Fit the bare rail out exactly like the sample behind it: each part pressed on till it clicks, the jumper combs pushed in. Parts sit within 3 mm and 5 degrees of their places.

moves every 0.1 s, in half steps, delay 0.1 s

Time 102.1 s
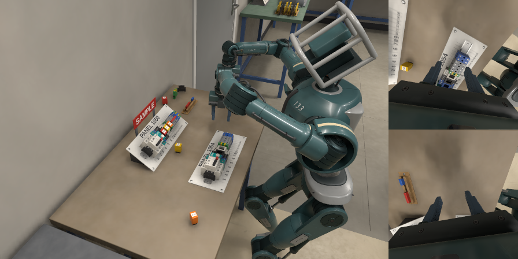C537 R538690591500600500599500488055e608647619 L527690526500600500599500487055e532619452

B507465556
B506468552
B505471546
B504474540
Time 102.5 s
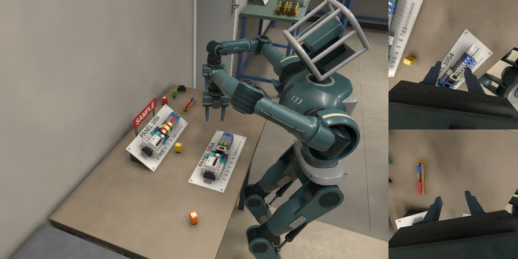C537 R520690591500600500600500504055e585647630 L520691525500600500600500503055e537619454

B504479533
B503484525
B502490516
hold
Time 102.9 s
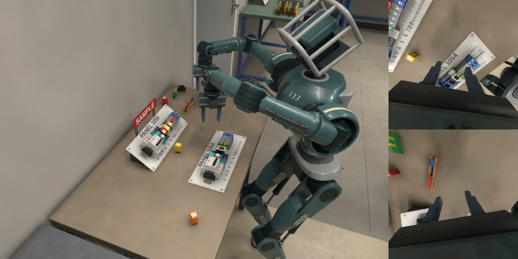C537 R511690590500600500599500513055e570647635 L516691524500600500599500512055e540619455

hold
hold
hold
hold
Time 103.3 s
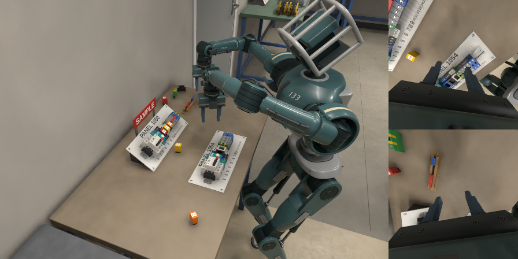C537 R510690590500600500599500513055e568647636 L516690524500600500599500512055e540619455

R484504516500486500523 L491500490500482500507
R465510532500470500500 L480500478500460500500
R441518553501450498500 L464500464500434500500
R423522568501434498500 L453500454500416500500
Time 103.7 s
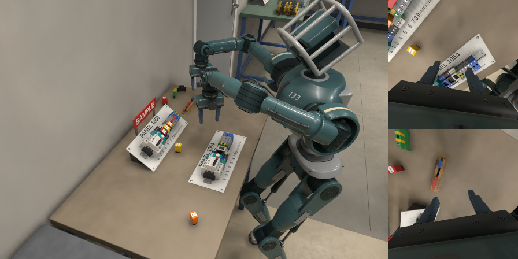C537 R505692594500600500596500527075e567647636 L513690521500600500595500531062e541618454

R413524579500424500500 L448500448500404500500
R409526584500420500500 L448500448500400500500
R408528586500418500500 L448500448500400500500e507488487
R409528583500420500500 L447500445497400501500
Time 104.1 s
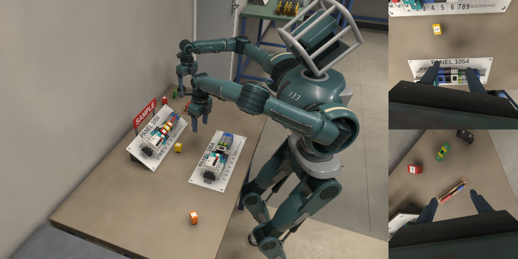C537 R487697611501600499568500574078e559648632 L503691511500600501553499585062e541617449

R416530576502426501500 L447498445497398501500
R429530564502436501500 L447498445500398500500
R452528545502456501500 L447500445500400500500
R472522524501476503500 L447502445500400500500
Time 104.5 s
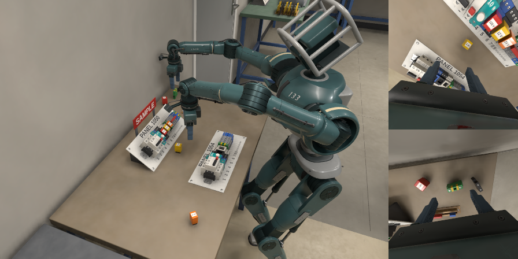C537 R470703626501600499524500597078e546649623 L491690499500600501482499598062e542616447

R488512511 L448500448499400502500e493514491
L448500448497402501500e486530485
L452506449498406499500e485534488
L456512455500416500500e486536491
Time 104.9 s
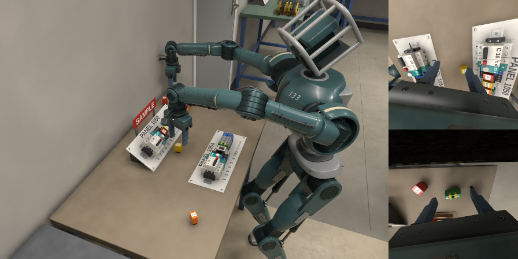C537 R468705628500600500518500598078e542650620 L480690488500600500422500562062e540619445

L468516470499440502500e489530494
L483518481499464502500
L493512491500484500500
hold
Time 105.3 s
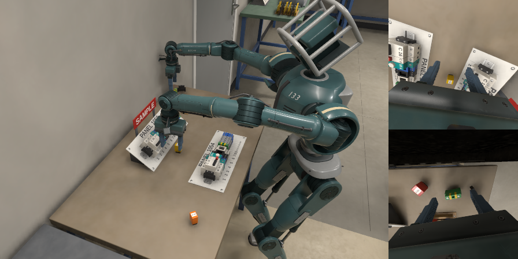C537 R468705628500600500518500598078e543650620 L475693482500600500404500529062e538625443

hold
hold
R501516498500502500486
R503534497500504500500
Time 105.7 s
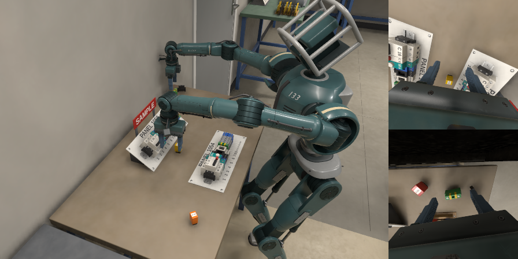C537 R468705628500600500518500598078e543650620 L475694482500600500404500527062e538626443

R503542497500504500500
R503538499500504500500
R501528498
R501518498
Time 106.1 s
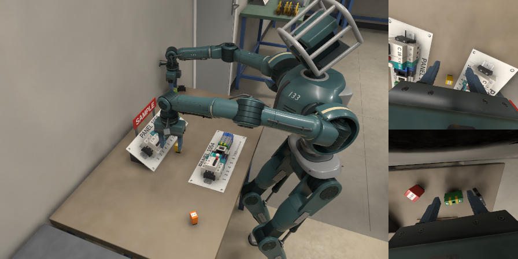C537 R469713627500600500521500598064e543653620 L475694482500600500404500527062e538626443

R500508500
hold
hold
hold
R500500500500500500468
